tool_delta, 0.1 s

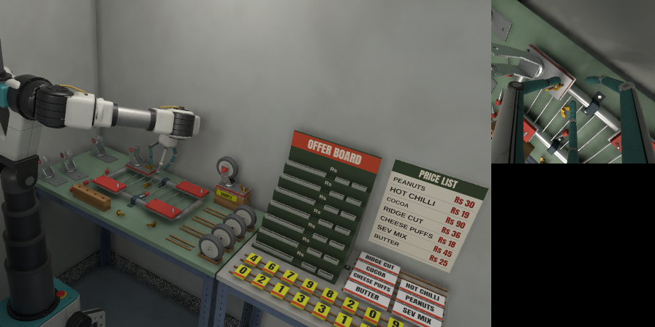R -290 923 1677, -27 96 12, 87 29 -39, 60, tips 0 -36 200, 31 18 200, -32 18 200. Base. Camera 981, 6 45 89, 99 -13 0

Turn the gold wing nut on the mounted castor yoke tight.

R492519495500500500501t500500500i500500500m500500500 B500500500
